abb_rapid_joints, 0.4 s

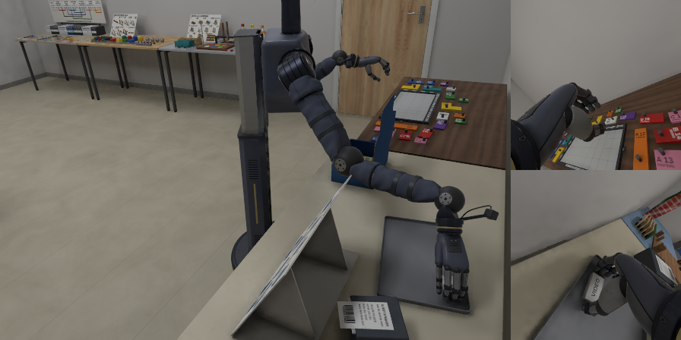R joints 31 29 29 51 -24 -71 60, 474 -700 758, 0 0 -100, -7 -100 0, 70, tips 15 5 124, 21 89 125, 4 91 125, -12 91 122, -27 86 110. L joints -17 32 31 134 41 -50 4, 469 390 1008, 62 0 -79, -79 0 -62, 30, tips 15 -24 124, 21 -69 125, 4 -69 125, -12 -70 122, -27 -72 109. Torso joints 699. Base. Camera 82 -1494 1543, -12 87 -48, 99 10 -6
T_ROB_R: MoveAbsJ [30.6,29.3,28.9,50.6,-24.5,-70.9,59.7], vmax, fine, tool0;
T_ROB_R: g_MoveTo 70.4;
T_ROB_R: Set_thumb [15.1,4.9,124.2];
T_ROB_R: Set_index [21.3,89.4,125.3];
T_ROB_R: Set_middle [4.2,91.1,125.1];
T_ROB_R: Set_ring [-12.1,90.5,121.5];
T_ROB_R: Set_little [-27.3,86.1,109.5];
T_ROB_L: MoveAbsJ [-17.4,31.9,31.3,134.4,40.6,-49.9,4.4], vmax, fine, tool0;
T_ROB_L: g_MoveTo 30.2;
T_ROB_L: Set_thumb [14.6,-24.0,123.9];
T_ROB_L: Set_index [21.0,-69.2,125.3];
T_ROB_L: Set_middle [4.0,-69.2,125.1];
T_ROB_L: Set_ring [-12.4,-69.7,121.6];
T_ROB_L: Set_little [-27.0,-71.6,109.0];
Set_torso [699.0];
Set_base [0.0,0.0,0.0];

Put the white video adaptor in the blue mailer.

T_ROB_R: MoveAbsJ [30.6,29.4,28.9,50.5,-24.4,-70.9,59.7], vmax, fine, tool0;
T_ROB_R: g_MoveTo 44.2;
T_ROB_R: Set_thumb [15.0,13.3,124.2];
T_ROB_R: Set_index [21.3,81.3,125.3];
T_ROB_R: Set_middle [4.2,83.3,125.0];
T_ROB_R: Set_ring [-12.1,82.3,121.5];
T_ROB_R: Set_little [-27.3,79.0,109.3];
T_ROB_L: MoveAbsJ [-17.4,31.9,31.2,134.4,40.6,-49.9,4.4], vmax, fine, tool0;
T_ROB_L: g_MoveTo 30.1;
T_ROB_L: Set_thumb [14.8,-24.1,123.9];
T_ROB_L: Set_index [21.0,-69.0,125.4];
T_ROB_L: Set_middle [3.7,-69.0,124.8];
T_ROB_L: Set_ring [-12.4,-70.0,121.4];
T_ROB_L: Set_little [-27.1,-71.7,109.0];
Set_base [0.0,-0.1,0.0];
